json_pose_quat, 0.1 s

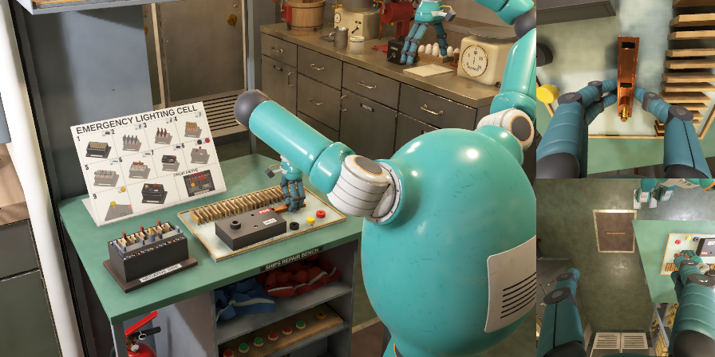R 328 -271 457, 0 0 -100, 0 100 0, 126, tips 0 -75 146, 12 74 147, -12 74 147. L 477 80 26, -4 1 -100, 99 -16 -4, 24, tips 0 21 146, 12 -21 147, -12 -20 147. Base. Camera -717 938 843, 75 -49 -45, -55 -83 -1
{"right": {"position": [0.328, -0.271, 0.457], "rotation": [0.001, 0.000, -1.000, -0.001], "gripper": 0.126, "thumb": [0.000, -0.075, 0.146], "index": [0.012, 0.074, 0.147], "middle": [-0.012, 0.074, 0.147]}, "left": {"position": [0.477, 0.080, 0.026], "rotation": [0.014, -0.761, -0.649, 0.011], "gripper": 0.024, "thumb": [0.000, 0.021, 0.146], "index": [0.012, -0.021, 0.147], "middle": [-0.012, -0.020, 0.147]}, "base": [0.000, 0.000, 0.000]}

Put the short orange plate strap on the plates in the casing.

{"right": {"position": [0.329, -0.271, 0.457]}, "left": {"position": [0.477, 0.080, 0.025], "gripper": 0.006, "thumb": [0.000, 0.015, 0.146], "index": [0.012, -0.015, 0.147], "middle": [-0.012, -0.014, 0.147]}}
